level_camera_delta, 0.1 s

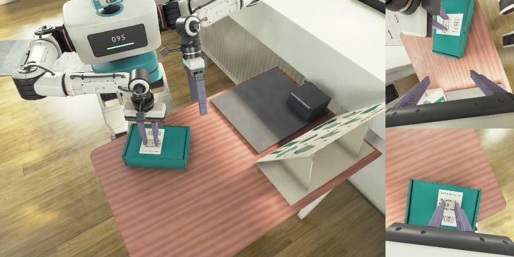R -173 788 535, -1 99 -14, -100 0 8, 30. L 3 690 623, 12 89 -44, -22 46 86, 128. Base. Camera 1608, -2 80 60, 100 3 0

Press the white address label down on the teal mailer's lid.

R500499499501500500500 L500500500 B500500500
